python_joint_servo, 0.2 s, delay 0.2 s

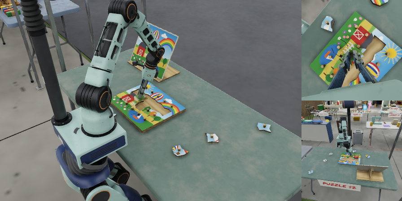R joints -27 39 -5 106 27 48 36, 396 240 87, -27 19 -94, 56 83 1, 12. Torso joints 329. Base. Camera -312 -888 1019, 46 66 -59, 81 -59 -3
arm.servo_j([-0.470, 0.688, -0.090, 1.857, 0.466, 0.843, 0.630])
arm.gripper.move(0.012)
torso.move(0.329)
base.move(0.000, 0.000, 0.000)

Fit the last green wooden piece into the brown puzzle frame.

arm.servo_j([-0.428, 0.733, -0.072, 1.871, 0.452, 0.815, 0.533])
arm.gripper.move(0.000)
